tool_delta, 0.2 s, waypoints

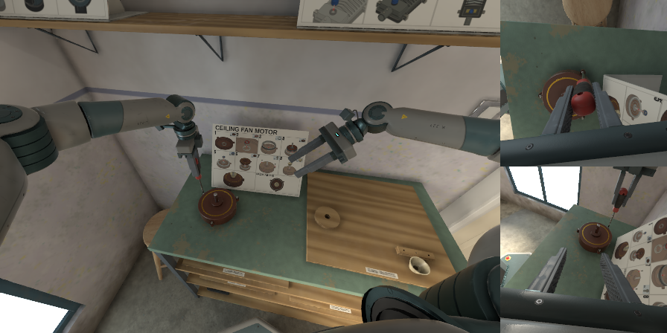R 148 434 440, -78 62 -10, -13 0 99, 60. L -211 535 522, 0 100 0, -1 0 100, 33. Base. Camera 1584, 0 70 71, 100 0 0

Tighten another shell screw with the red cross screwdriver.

R500500499500500500500 L500498500501500382490 B500500500
